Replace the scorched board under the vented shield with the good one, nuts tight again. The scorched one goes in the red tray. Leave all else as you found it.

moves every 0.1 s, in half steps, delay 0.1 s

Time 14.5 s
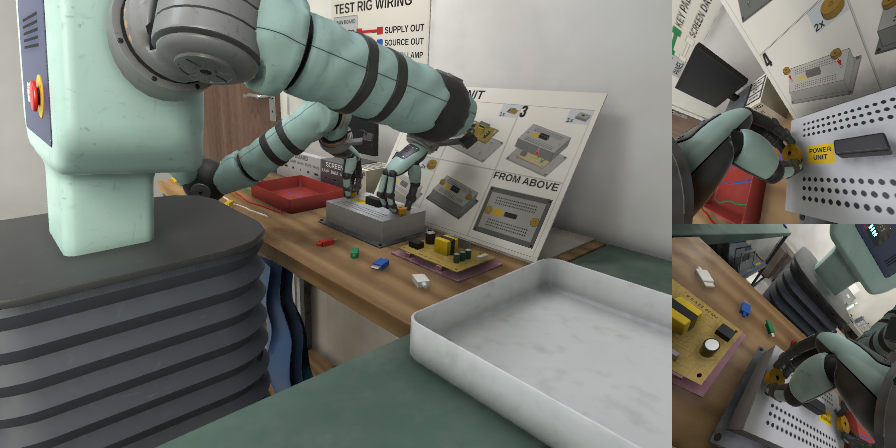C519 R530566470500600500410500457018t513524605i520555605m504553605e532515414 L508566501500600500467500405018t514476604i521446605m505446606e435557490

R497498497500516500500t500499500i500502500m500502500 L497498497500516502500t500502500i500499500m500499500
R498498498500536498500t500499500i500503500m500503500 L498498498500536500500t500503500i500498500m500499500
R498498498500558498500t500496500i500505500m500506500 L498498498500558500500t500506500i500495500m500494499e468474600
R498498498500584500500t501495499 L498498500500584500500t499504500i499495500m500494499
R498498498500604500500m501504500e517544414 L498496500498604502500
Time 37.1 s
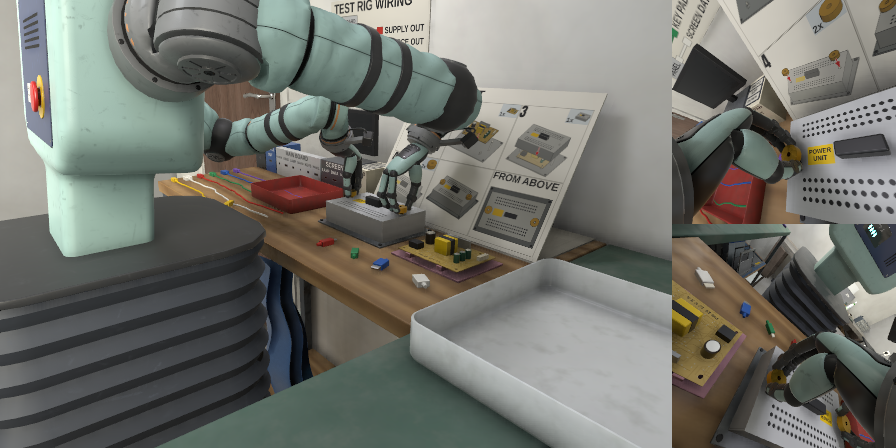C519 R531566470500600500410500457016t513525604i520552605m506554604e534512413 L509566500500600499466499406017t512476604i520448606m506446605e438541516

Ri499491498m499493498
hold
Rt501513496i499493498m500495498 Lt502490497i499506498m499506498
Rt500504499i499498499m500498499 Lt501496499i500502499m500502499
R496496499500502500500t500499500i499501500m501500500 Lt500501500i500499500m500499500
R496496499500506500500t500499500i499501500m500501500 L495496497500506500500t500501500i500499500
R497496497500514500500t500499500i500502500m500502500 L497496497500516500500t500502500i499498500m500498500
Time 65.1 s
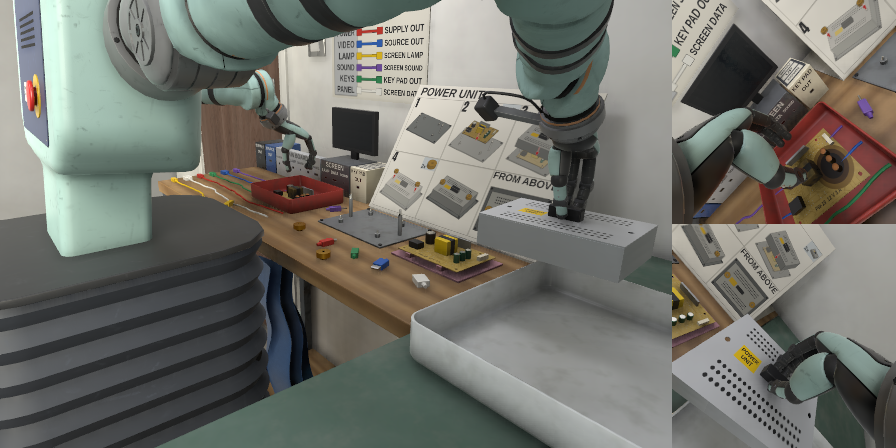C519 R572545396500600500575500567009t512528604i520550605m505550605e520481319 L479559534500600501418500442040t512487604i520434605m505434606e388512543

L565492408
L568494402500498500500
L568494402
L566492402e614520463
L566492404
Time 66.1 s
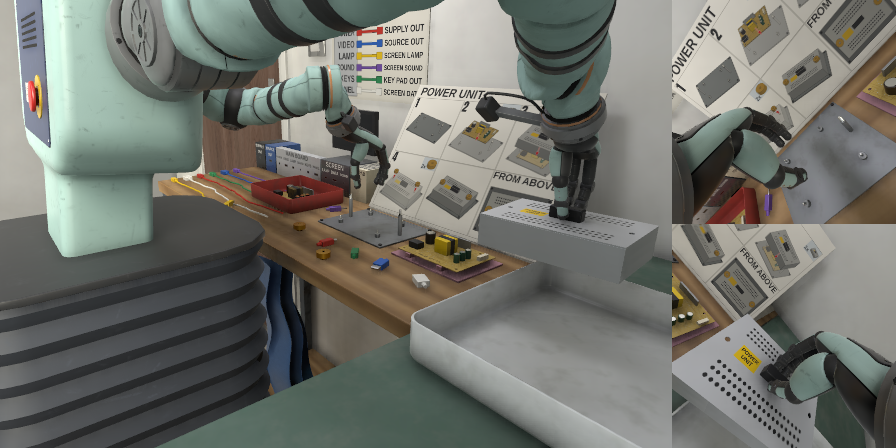C519 R572545396500600500575500567009t512528604i520550605m505550605e519481319 L518556480499600500419499441040t512487604i520434605m505434606e445525522

L565504406
L565508406
L565510406
L562512411e554472403
L557514418e548454412
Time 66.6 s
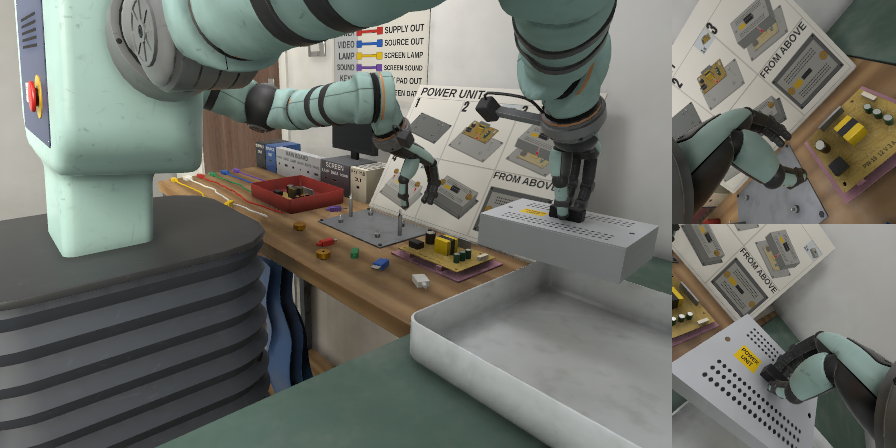C519 R572545396500600500574500567009t512528604i520550605m505550605e519481319 L537559454498600500419499441041t512487604i520434605m505434606e465523497

L541510441499498496500e535452432
L526502465e522464456
L511498486e511480478
L500498498
hold
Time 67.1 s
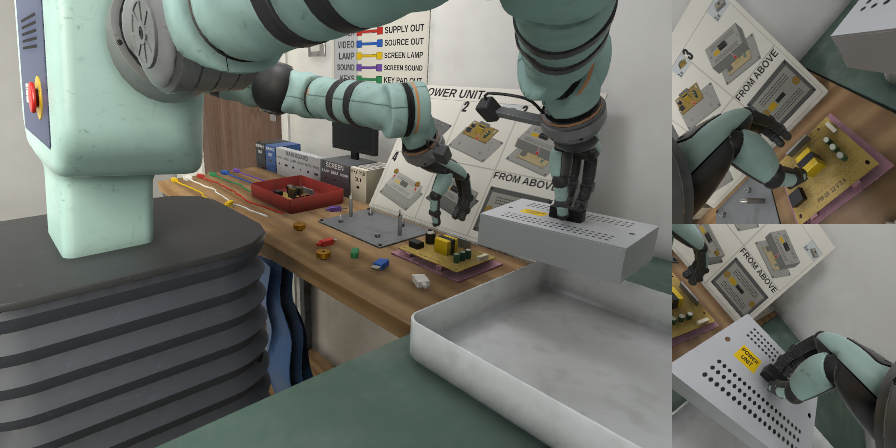C519 R572545396500600500574500567009t512528604i520550605m505550605e520481319 L546562442500600500420500440041t512487604i520434605m505434606e473513480

hold
hold
hold
L496508499
L496520499e502500492
L496530499e504494493
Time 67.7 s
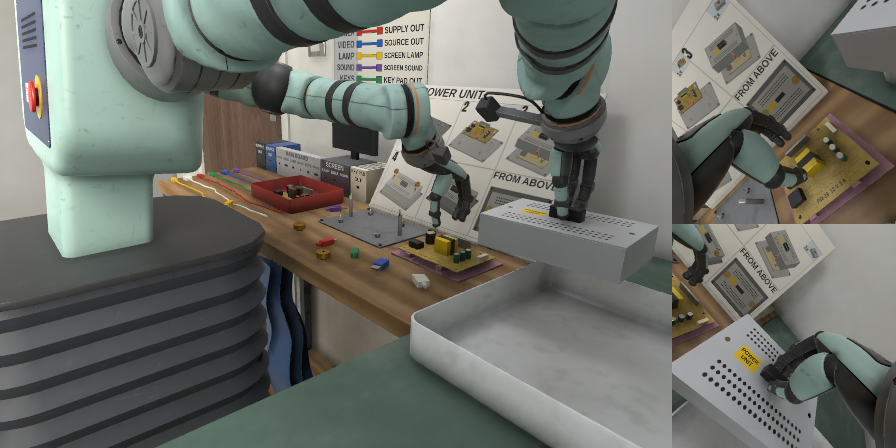C519 R572545396500600500574500567009t512528604i520550605m505550605e519481319 L546563442500600500420500441041t512487604i520434605m505434606e473513480

L496534501e502494490
L496528501e502496490
L496518499e502496490
L498508502
L498498502
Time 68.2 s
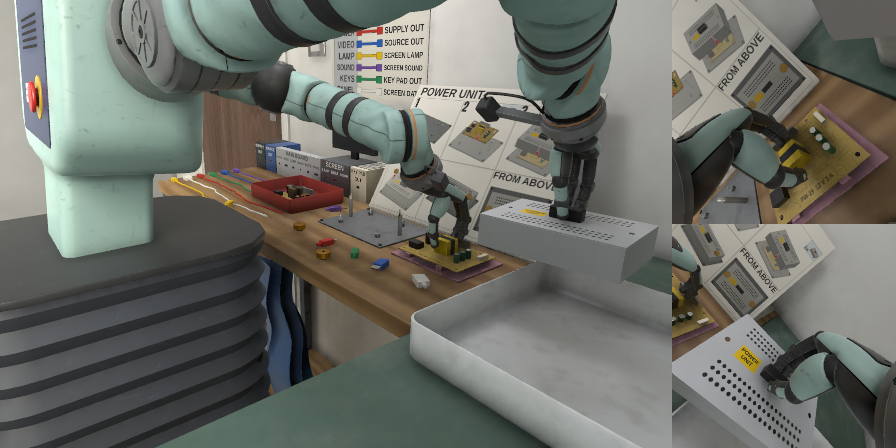C519 R572545396500600500574500567009t512528604i520550605m505550605e520481319 L546572441500600500420500441041t512487604i520434605m505434606e473512479

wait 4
L496496501
hold
L496496501
hold
hold
Lt500494500i500505500m501506499
hold
Li500505500m500506500
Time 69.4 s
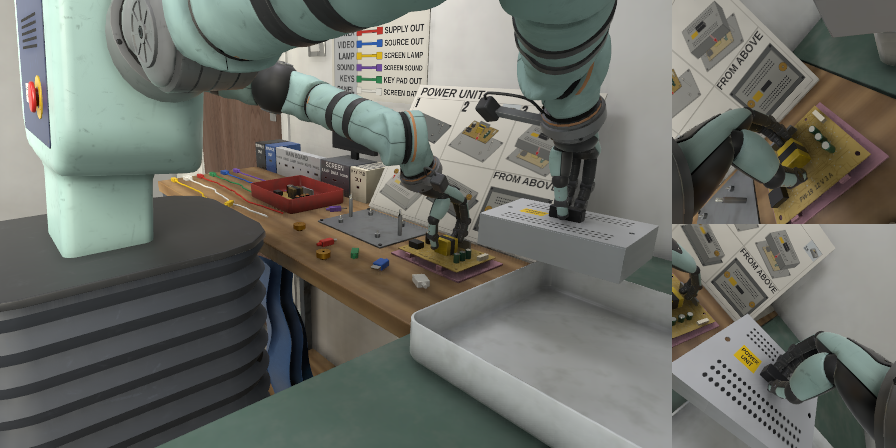C519 R572545396500600500574500567009t512528604i520550605m505550605e520481319 L546572442500600500420500441040t512487604i520434605m505434606e473512479

Lt500496500i500505500m500505500
Lt500496500i500505500m500505500
Lt500496500i500505500m500505500
Lt500501500i500501500m500501500
Lt501494499i500503499m500503499
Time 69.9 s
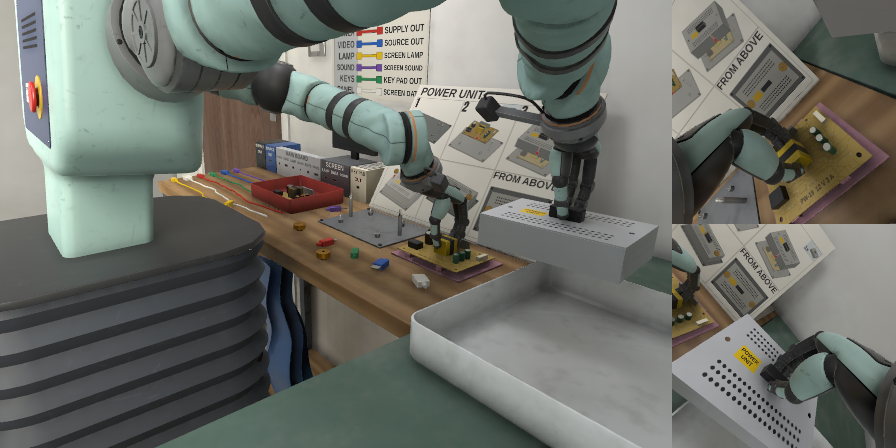C519 R572545396500600500574500567009t512528604i520550605m505550605e520481319 L546572442500600500420500441026t512481605i520443606m506443606e473512479

Lt501486496i499506498m499506497
Lt502481495i499508498m499508497
Rt501517494i498490496 L496486501
L496468501i499509498m500509497e507470504
L496446501e513440507
L495424503t501483495e512432513
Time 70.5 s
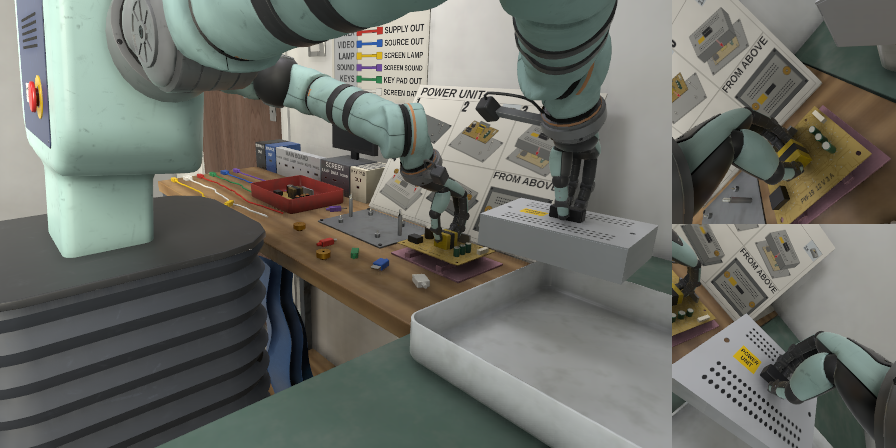C519 R572545396500600500574500567009t512528604i520549605m505550605e519481319 L546568442500600500420500441023t513479604i520443605m505443605e474509480

L486426517e503454531
L473444539
L460464563
L447480585
L438486597
